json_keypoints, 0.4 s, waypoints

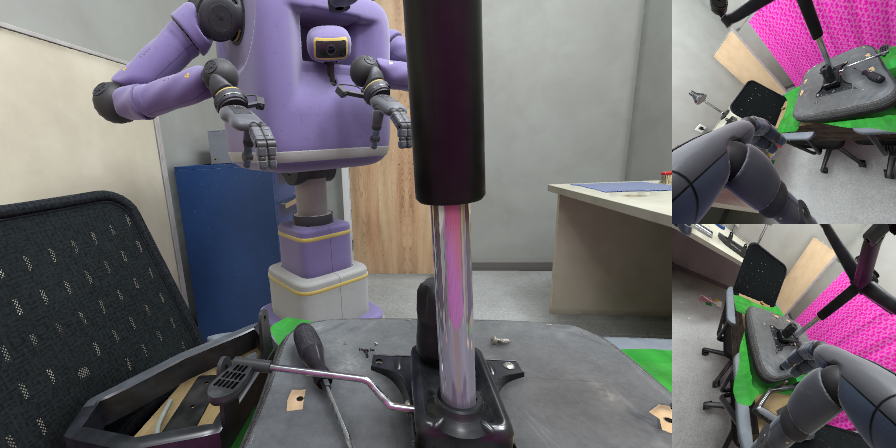R 292 -294 986, 0 0 -100, 100 0 0, 83, tips 17 -11 104, 26 92 107, 7 92 107. L 351 9 1009, 0 0 -100, -100 0 0, 83, tips 17 11 104, 26 -92 107, 7 -92 107. Camera 951 -565 1001, -81 55 -21, 58 82 -6
{"right": {"points": [292.7, -294.0, 1106.3, 241.0, -293.8, 986.5, 343.6, -293.6, 986.1], "thumb": [16.7, -10.8, 104.2], "index": [26.3, 91.8, 106.6], "middle": [7.2, 91.8, 106.6]}, "left": {"points": [351.1, 8.9, 1129.3, 299.2, 9.1, 1009.5, 401.8, 9.1, 1009.0], "thumb": [16.8, 10.8, 104.2], "index": [26.3, -91.8, 106.5], "middle": [7.2, -91.8, 106.5]}}

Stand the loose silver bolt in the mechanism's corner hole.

{"right": {"points": [298.5, -293.6, 992.7, 241.8, -293.8, 875.2, 344.3, -293.7, 870.5]}, "left": {"points": [351.5, 9.9, 1026.7, 300.1, 10.1, 906.8, 402.7, 10.1, 906.7]}}
